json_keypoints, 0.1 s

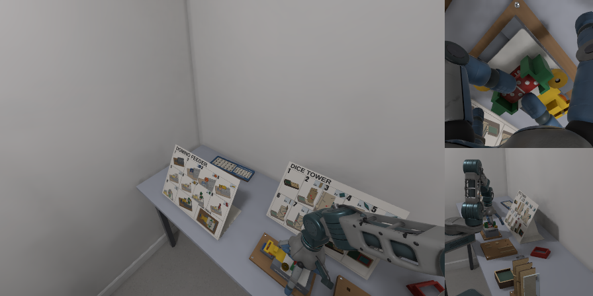R 339 -4 76, -1 -1 -100, 37 93 -2, 16, tips 0 -17 127, 98 0 156, 0 18 127, -98 0 156. Base. Camera 24 188 772, 78 23 -58, 29 -96 0
{"arm": {"points": [340.1, -2.5, 196.2, 332.6, -21.0, 76.5, 345.9, 12.6, 75.9], "thumb": [0.0, -17.3, 126.9], "index": [97.7, 0.0, 155.9], "middle": [0.0, 17.8, 126.6], "ring": [-97.6, 0.0, 155.8]}, "base": [0.0, 0.0, 0.000]}

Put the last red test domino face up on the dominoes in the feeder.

{"arm": {"points": [340.0, -2.5, 190.1, 335.3, -14.1, 70.3, 343.1, 5.6, 69.9], "thumb": [0.0, -15.5, 125.6], "index": [97.6, 0.0, 155.9], "middle": [0.0, 14.8, 124.4], "ring": [-97.2, 0.0, 155.9]}, "base": [0.1, 0.0, 0.000]}
